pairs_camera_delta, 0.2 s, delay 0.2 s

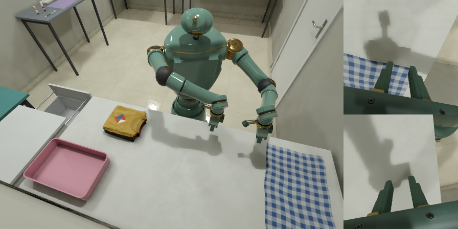R 235 70 1016, 3 61 79, 33 -75 57, 30. L 472 128 954, 20 65 73, 34 -75 57, 30. Base. Camera 964, -3 -62 -78

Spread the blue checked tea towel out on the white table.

R: position x=+0 y=-1 z=+0 | L: position x=+0 y=-1 z=+0 | base forward=+32 left=+120 turn_left=+0.6
